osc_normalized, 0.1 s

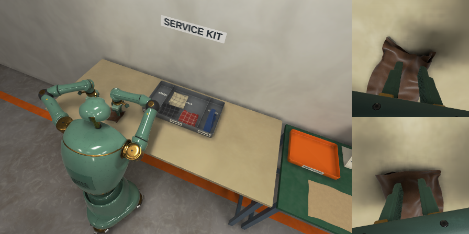R 450 68 58, -1 4 -100, -99 -13 1, 26. L 448 273 54, 0 -8 -100, 99 13 -1, 26. Base. Camera -350 -620 1287, 60 17 -78, 36 -93 7

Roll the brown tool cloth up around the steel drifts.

[-0.054, 0.029, -0.031, -0.004, -0.002, 0.000, 0.59, -0.053, -0.008, -0.026, -0.008, 0.007, -0.001, 0.61, 0.000, 0.000, 0.000]
